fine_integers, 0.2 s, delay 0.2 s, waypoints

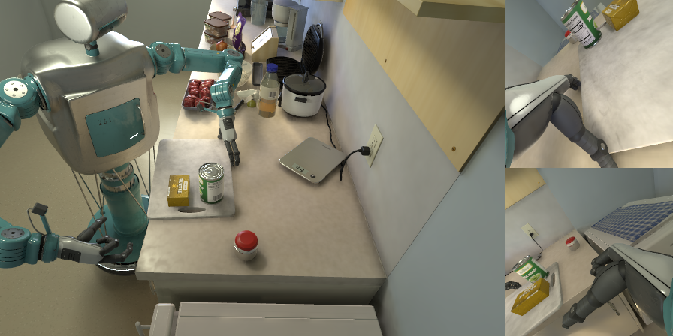R 582 -233 66, -18 91 -37, 98 13 -13, 66, tips 16 -20 120, 21 42 64, 4 80 125. L 453 253 -4, 0 0 -100, -92 40 0, 96, tips 16 37 105, 21 -130 107, 4 -131 108. Camera 1127 -384 760, -48 57 -67, 72 69 7
58225,-23331,6635,-14109,-14797,-8003,6626,1601,-2014,11995,2086,4195,6362,408,8028,12527,45323,25251,-350,17159,-26315,20,9600,1616,3737,10479,2072,-12962,10657,449,-13064,10836

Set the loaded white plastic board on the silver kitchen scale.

58253,-23372,6594,-14107,-14791,-8002,6629,1596,-2017,12004,2090,4149,6404,407,8007,12523,45963,20447,-448,16928,-26464,20,9600,1516,3537,10679,2289,-12974,10762,363,-13050,10847
